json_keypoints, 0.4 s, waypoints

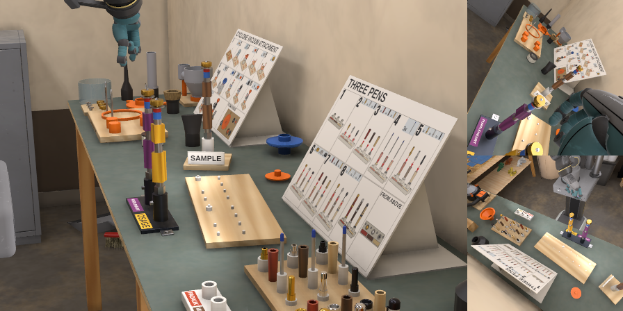R 403 161 1106, 1 0 -100, 43 90 0, 33, tips 13 8 92, 13 71 93, 5 36 62. Base. Camera 163 -1246 1339, 29 92 -28, 95 -30 -1
{"arm": {"points": [402.5, 161.3, 1226.2, 391.9, 137.6, 1106.1, 414.8, 185.2, 1106.3], "thumb": [12.6, 8.1, 91.7], "index": [12.7, 70.6, 92.5], "middle": [5.3, 36.5, 62.3]}, "base": [0.0, 0.0, 0.000]}

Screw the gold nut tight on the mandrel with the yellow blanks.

{"arm": {"points": [396.5, 158.2, 1227.8, 385.2, 134.4, 1107.8, 408.1, 182.2, 1107.9], "thumb": [12.3, 7.8, 91.7], "index": [12.6, 70.2, 92.7], "middle": [5.3, 36.4, 61.6]}}
